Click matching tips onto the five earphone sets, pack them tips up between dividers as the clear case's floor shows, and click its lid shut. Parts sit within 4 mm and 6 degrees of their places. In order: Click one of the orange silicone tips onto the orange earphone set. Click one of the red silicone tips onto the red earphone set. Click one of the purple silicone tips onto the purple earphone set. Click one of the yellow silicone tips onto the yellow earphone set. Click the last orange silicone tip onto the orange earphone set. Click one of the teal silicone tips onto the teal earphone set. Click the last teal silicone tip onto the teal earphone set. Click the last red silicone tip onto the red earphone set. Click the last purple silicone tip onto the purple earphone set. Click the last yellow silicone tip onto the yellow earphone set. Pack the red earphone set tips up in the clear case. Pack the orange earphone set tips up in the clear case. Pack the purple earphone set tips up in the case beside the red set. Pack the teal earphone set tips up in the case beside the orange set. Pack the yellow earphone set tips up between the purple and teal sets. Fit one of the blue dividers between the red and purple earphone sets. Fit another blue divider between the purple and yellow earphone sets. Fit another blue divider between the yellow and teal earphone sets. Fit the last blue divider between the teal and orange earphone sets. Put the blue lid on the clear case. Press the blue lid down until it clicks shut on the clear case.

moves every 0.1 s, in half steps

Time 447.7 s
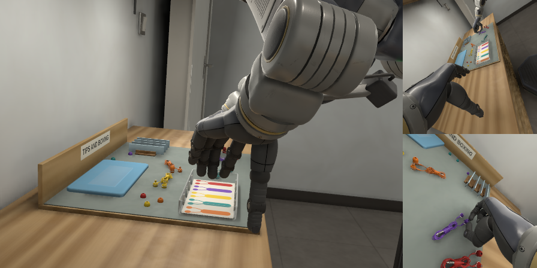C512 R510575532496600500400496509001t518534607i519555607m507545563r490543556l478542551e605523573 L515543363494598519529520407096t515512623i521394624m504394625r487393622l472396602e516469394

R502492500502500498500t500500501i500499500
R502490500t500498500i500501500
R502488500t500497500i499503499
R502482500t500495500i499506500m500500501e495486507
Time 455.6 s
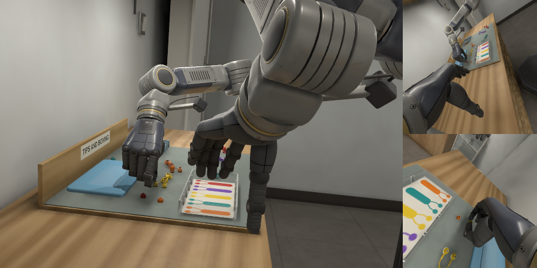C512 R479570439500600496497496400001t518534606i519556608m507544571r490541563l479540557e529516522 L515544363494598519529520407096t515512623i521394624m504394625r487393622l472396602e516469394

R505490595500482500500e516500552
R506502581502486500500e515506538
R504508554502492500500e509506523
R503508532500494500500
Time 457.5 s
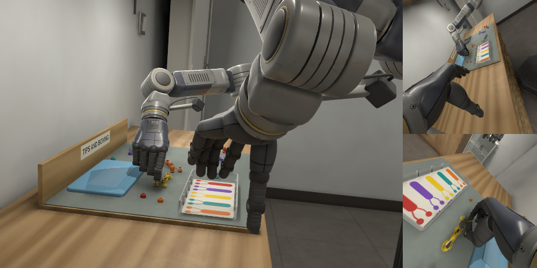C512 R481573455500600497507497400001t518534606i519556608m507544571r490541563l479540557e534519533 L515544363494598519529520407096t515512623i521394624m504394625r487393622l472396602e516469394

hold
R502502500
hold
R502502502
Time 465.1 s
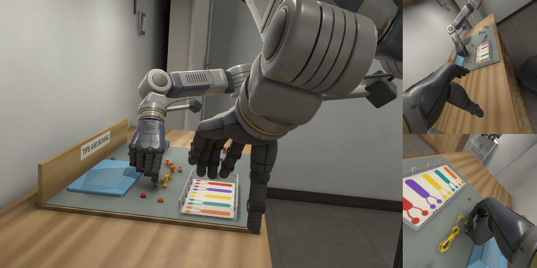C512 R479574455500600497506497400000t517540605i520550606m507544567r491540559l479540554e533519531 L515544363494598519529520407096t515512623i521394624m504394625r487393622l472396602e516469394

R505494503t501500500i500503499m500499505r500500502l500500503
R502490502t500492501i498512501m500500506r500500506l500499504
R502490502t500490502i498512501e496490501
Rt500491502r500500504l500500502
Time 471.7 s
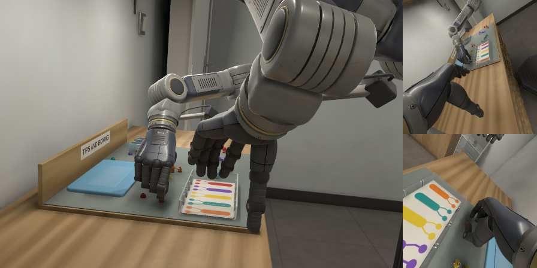C512 R487575433499600496495496400007t518531606i518563607m507544574r490540566l479539560e531519522 L515543363494598519529520407096t515512623i521394624m504394625r487393622l472396602e516469394

R522502497500516498500e506500519
R512502499
R506500501500502500500
R502498502
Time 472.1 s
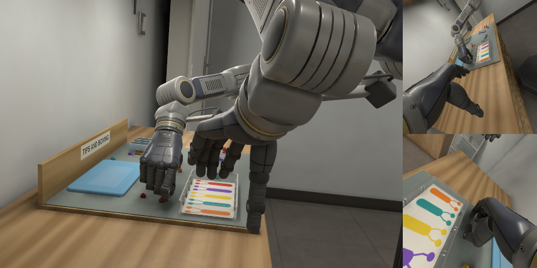C512 R489575432500600496490496401007t518531606i518563607m507544574r490540566l479539560e531519525 L515544363494598519529520407096t515512623i521394624m504394625r487393622l472396602e516469394

hold
hold
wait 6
R502482502
R499464504
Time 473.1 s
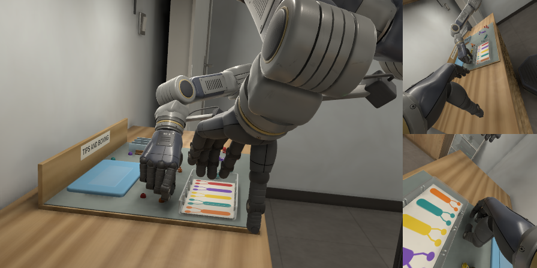C512 R489574432500600496490496401007t518531606i518563607m507544574r490540566l479539560e531519525 L515544363494598519529520407096t515512623i521394624m504394625r487393622l472396602e516469394

R486456511
R475460518
R476472520
R483484514
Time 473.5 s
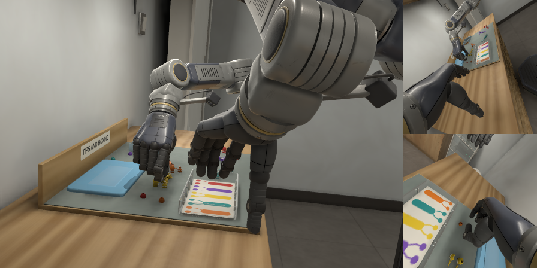C512 R484566435500600496490496401007t518531606i518563607m507544574r490540566l479539560e530515526 L515544363494598519529520407096t515512623i521394624m504394625r487393622l472396602e516469394

R492492508
hold
hold
hold
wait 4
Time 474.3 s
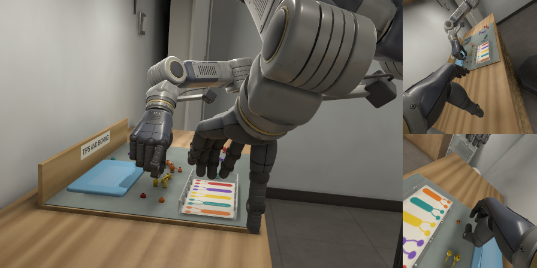C512 R483565436500600496490496401007t518531606i518563607m507544574r490540566l479539560e530515525 L515544363494598519529520407096t515512623i521394624m504394625r487393622l472396602e516469394

R504510499e502502500
R506524499498500500500e502508498
R507534496
R507538496
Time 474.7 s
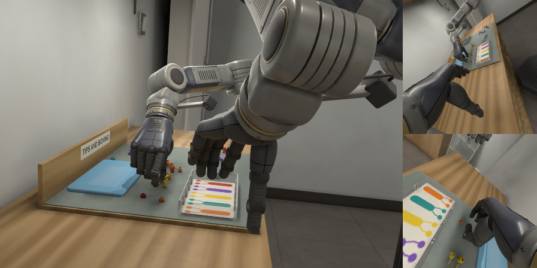C512 R484570435500600495490495401007t518531606i518563607m507544574r490540566l479539560e530517525 L515544363494598519529520407096t515512623i521394624m504394625r487393622l472396602e516469394

R505532497
R504522499
hold
R504500501
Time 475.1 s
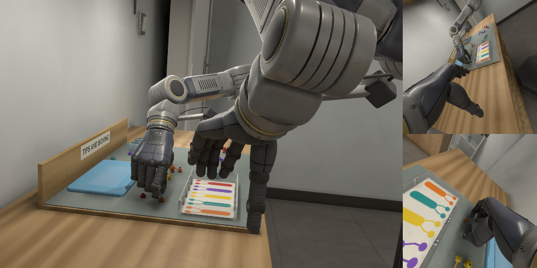C512 R484575435500600495490495401007t518531606i518563607m507544574r490540566l479539560e531520524 L515544363494598519529520407096t515512623i521394624m504394625r487393622l472396602e516469394

hold
hold
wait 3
R508502498
R513506495
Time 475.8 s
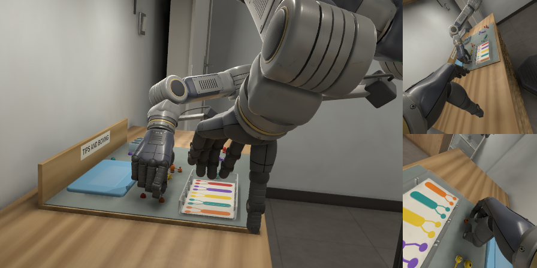C512 R485575434500600495490495401007t518531606i518563607m507544574r490540566l479539560e531520524 L515544363494598519529520407096t515512623i521394624m504394625r487393622l472396602e516469394

R509510496
R504510499
hold
hold
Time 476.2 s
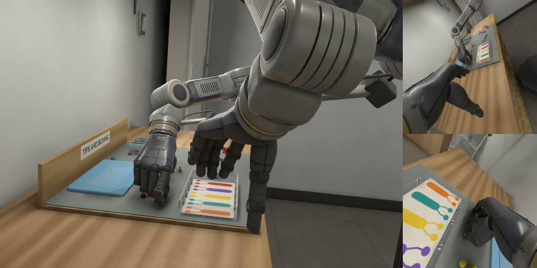C512 R486577434500600495490495401007t518531606i518563607m507544574r490540566l479539560e532521524 L515544363494598519529520407096t515512623i521394624m504394625r487393622l472396602e516469394

hold
R502502502t500505500i500496500
R502504502
Ri501496500
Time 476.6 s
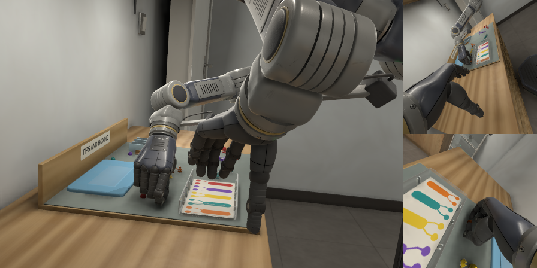C512 R486578434500600495490495401002t518535606i518560607m507544574r490540566l479539560e532521524 L515544363494598519529520407096t515512623i521394624m504394625r487393622l472396602e516469394

Ri501495500
Rt500501500
Rt500497500i499500500
Rt500499499m500500499r500500499l500500499
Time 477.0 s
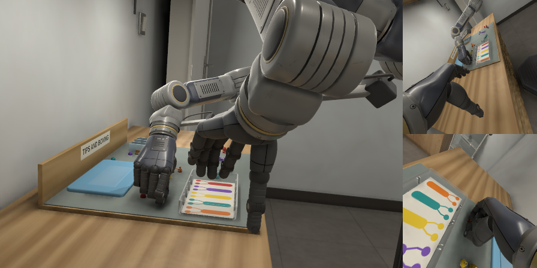C512 R486578434500600495490495401001t518534606i518558608m507544574r490540566l479539560e532521524 L515544363494598519529520407096t515512623i521394624m504394625r487393622l472396602e516469394

Rt500500499i500498499m500500497r500500498l500501498
Rt500502499r500500497
Rt500502500i500497500m499500501r500500501l500500501
Rt500501500i500499500
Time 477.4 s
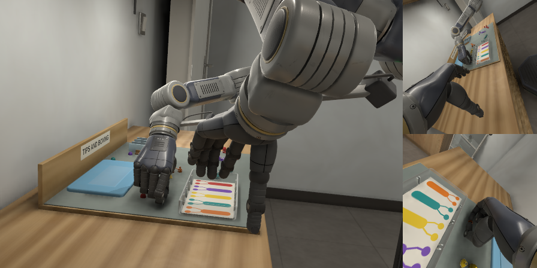C512 R486578434500600495490495401001t517534606i518557608m506544573r490540565l478539559e532521524 L515544363494598519529520407096t515512623i521394624m504394625r487393622l472396602e516469394

Rm500500501r500500501l501500500
Rt500502500i500498499m500500498r500500498l501500498
R502496502
R502490502m500500498r500501498
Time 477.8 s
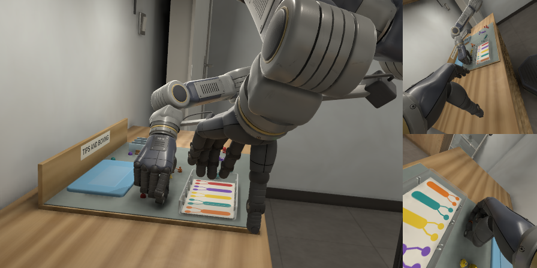C512 R486577434500600495490495401000t517535607i519556608m506544572r490540564l479539557e532521524 L515544363494598519529520407096t515512623i521394624m504394625r487393622l472396602e516469394

R503484503t500502499
R503482503m500500499
R502484502r500500499l500501499
hold
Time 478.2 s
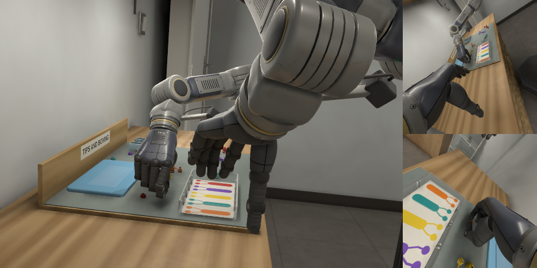C512 R486574434500600495490495401000t517535607i519556608m506544571r490541563l479540557e532520525 L515544363494598519529520407096t515512623i521394624m504394625r487393622l472396602e516469394

hold
hold
R504490520500494500500
R508480543500486500500
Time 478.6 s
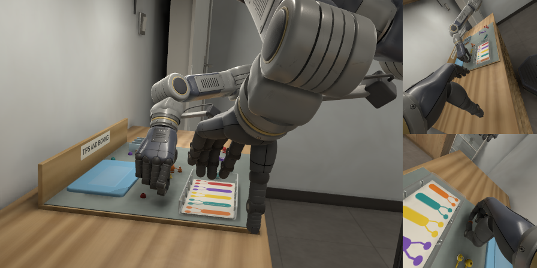C512 R486573436500600495493495400000t517535607i519556608m506544571r490541562l479540556e532520526 L515544363494598519529520407096t515512623i521394624m504394625r487393622l472396602e516469394

R510472574500474502500
R513472595500462502500e514490546
R514482610502450500500e510486537
R515494613502442500500e508490525
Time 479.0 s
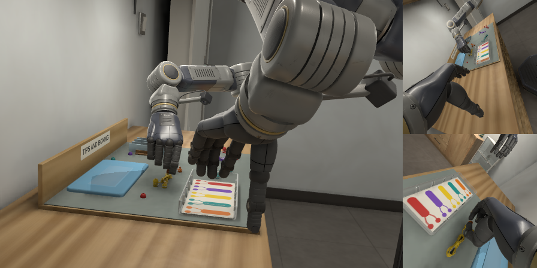C512 R489569458500600496524496403000t517535607i519556608m506544571r490541562l479540556e535518535 L515543363494598519529520407096t515512623i521394624m504394625r487393622l472396602e516469394

R515500611502440500500e504488518
R514502608502446500500e501488512
R515504593502458498500e503490512
R513506575502470498500e502492510
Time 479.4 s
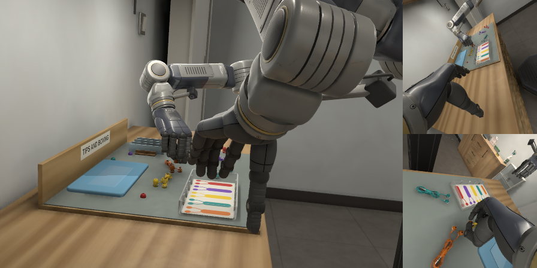C512 R491569479502600497557496418000t517535607i519556608m506544571r490541562l479540556e537516540 L515544363494598519529520407096t515512623i521394624m504394625r487393622l472396602e516469394

R507508552502482500500
R505508532502490500500
R505506515
R503502505500498500500
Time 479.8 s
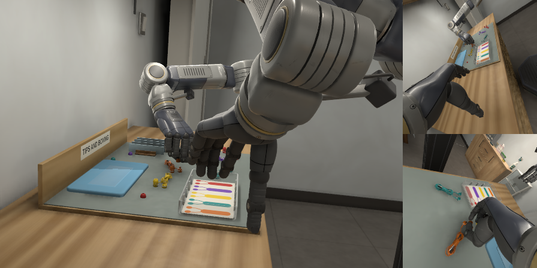C512 R492571485502600497563497422000t517535607i519556608m506544571r490541562l479540556e537516541 L515544363494598519529520407096t515512623i521394624m504394625r487393622l472396602e516469394

hold
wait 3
R502500500
hold
hold
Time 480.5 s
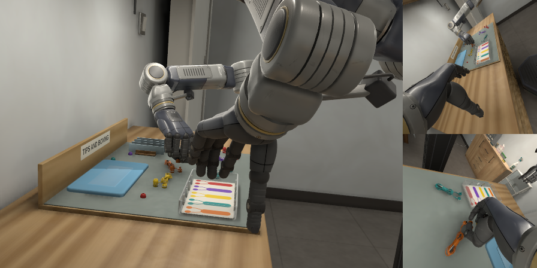C512 R492571485502600497563497422001t517534607i518556608m506544571r490541562l479540556e537516541 L515544363494598519529520407096t515512623i521394624m504394625r487393622l472396602e516469394

hold
hold
R502498500
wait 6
R505502503
R510504506
R510508506
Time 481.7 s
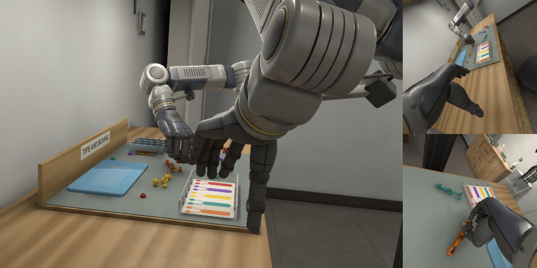C512 R493572485502600497563497422001t517534607i518556608m506544571r490541562l479540556e538517542 L515544363494598519529520407096t515512623i521394624m504394625r487393622l472396602e516469394

R510508506
R507506503
R504506499
R501504496
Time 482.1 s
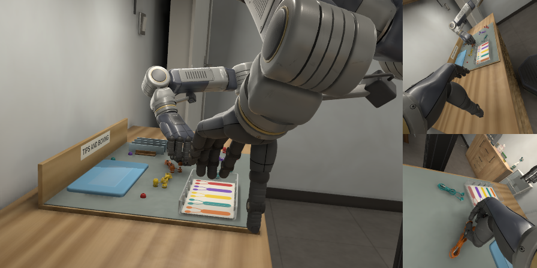C512 R494573486502600497563497422001t517534607i518556608m506544571r490541562l479540556e539518542 L515543363494598519529520407096t515512623i521394624m504394625r487393622l472396602e516469394

R501502496
R502502498
R502504500
hold
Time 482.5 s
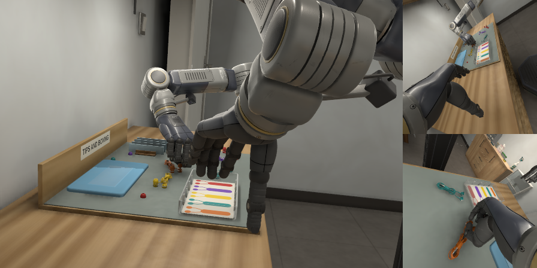C512 R493574485502600497563497422001t517534607i518557608m506544571r490541562l479540556e538518542 L515543363494598519529520407096t515512623i521394624m504394625r487393622l472396602e516469394

R502504502
hold
hold
Rt500504501i500496501m500500504r500499504l500499503
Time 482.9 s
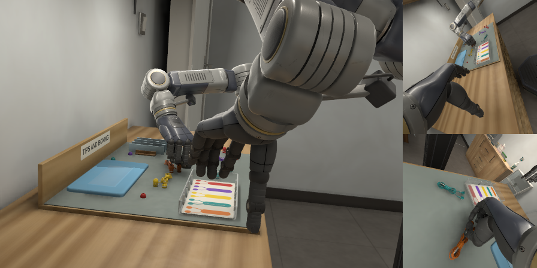C512 R493575485502600497563497422000t518536606i519555607m506544570r490541562l479540556e539519542 L515544363494598519529520407096t515512623i521394624m504394625r487393622l472396602e516469394

hold
hold
Rt500504500i500498499
Rt500501499i500497498m500500499r500501499
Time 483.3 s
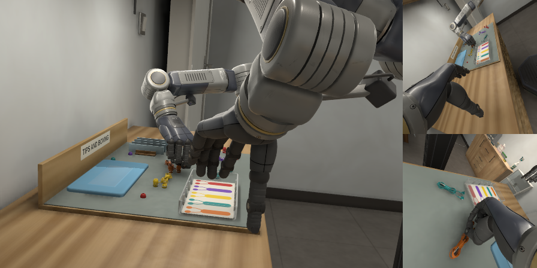C512 R493575485502600497563497422000t517540607i519552609m506543574r490540566l478539559e539519542 L515544363494598519529520407096t515512623i521394624m504394625r487393622l472396602e516469394

R502500502t500501499m500500498r500501498l500500499
Rm500500497l500500498
Ri500498499r500500498
R502496502
R502484500t500499499i500502499m500500501l501500500
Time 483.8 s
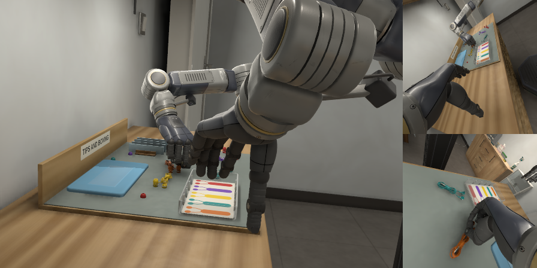C512 R493575485502600497563497422000t517540607i519551608m506543571r490541563l478539557e539519542 L515544363494598519529520407096t515512623i521394624m504394625r487393622l472396602e516469394

R500474498t500494500i499508500m500500502r500500502l501500501
R490476492t500491502i498511500l500500502
R480484486t500492501i499509500m500500502l500500502
R480492484t500496500r500500501
